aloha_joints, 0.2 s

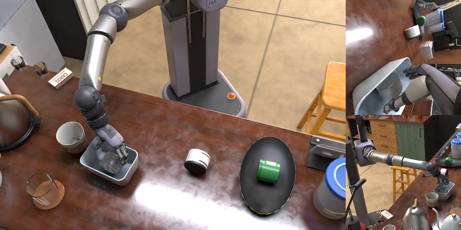R joints 123 67 32 45 142 54 92, 512 -586 78, 11 -40 -91, 78 61 -17, 81, tips 13 -8 104, 18 87 105, 3 87 105, -11 88 102. Torso joints 724. Camera 1085 -567 1024, -54 18 -82, 42 90 -7
[2.151, 1.163, 0.551, 0.780, 2.481, 0.946, 1.609, 1.00, 0.013, -0.008, 0.104, 0.018, 0.087, 0.105, 0.003, 0.087, 0.105, -0.011, 0.088, 0.102, 0.724]

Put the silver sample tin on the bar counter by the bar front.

[2.068, 1.173, 0.576, 0.785, 2.521, 0.891, 1.574, 0.95, 0.013, -0.003, 0.105, 0.018, 0.083, 0.106, 0.003, 0.085, 0.105, -0.011, 0.085, 0.102, 0.724]
